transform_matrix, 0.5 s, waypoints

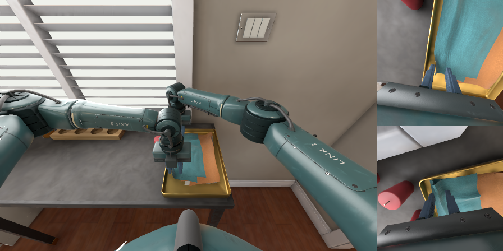R 562 46 36, 1 0 -100, -1 -100 0, 26. L 371 48 37, 0 -1 -100, -1 -100 1, 26. Base. Head 0 38. Camera 116 0 436, 79 0 -62, 0 -100 0
right matrix: 1.000 -0.013 0.006 0.562 -0.013 -1.000 -0.002 0.046 0.006 0.002 -1.000 0.036; gripper: 0.026
left matrix: 1.000 -0.010 0.001 0.371 -0.010 -1.000 -0.007 0.048 0.001 0.007 -1.000 0.037; gripper: 0.026
base: 0.000 0.000 0.000
head: 0.000 0.664

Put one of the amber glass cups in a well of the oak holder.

right matrix: 1.000 -0.013 0.006 0.562 -0.013 -1.000 -0.002 0.049 0.006 0.002 -1.000 0.060; gripper: 0.036
left matrix: 1.000 -0.011 0.001 0.371 -0.011 -1.000 -0.006 0.051 0.001 0.006 -1.000 0.061; gripper: 0.036
head: -0.003 0.665
